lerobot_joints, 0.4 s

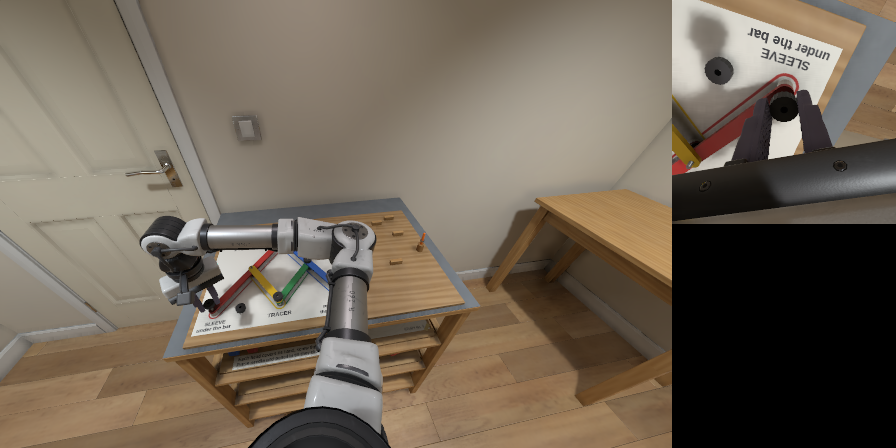R joints 22 88 -83 111 -89 97 -121, 628 253 863, 0 -1 -100, -50 87 -1, 25. Torso joints 570. Base. Camera 255 -14 1374, 78 -13 -62, -16 -99 0
{"j1.pos": 22.0, "j2.pos": 88.3, "j3.pos": -83.4, "j4.pos": 111.2, "j5.pos": -89.3, "j6.pos": 97.1, "j7.pos": -121.0, "grip.pos": 23, "t1.pos": 569.7, "forward.pos": 0.0, "left.pos": 0.0, "turn_left.pos": 0.0}

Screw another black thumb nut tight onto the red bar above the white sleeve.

{"j1.pos": 22.1, "j2.pos": 88.0, "j3.pos": -83.7, "j4.pos": 111.3, "j5.pos": -89.4, "j6.pos": 96.8, "j7.pos": -120.8, "grip.pos": 17, "t1.pos": 569.6, "forward.pos": 0.0, "left.pos": 0.2, "turn_left.pos": 0.0}
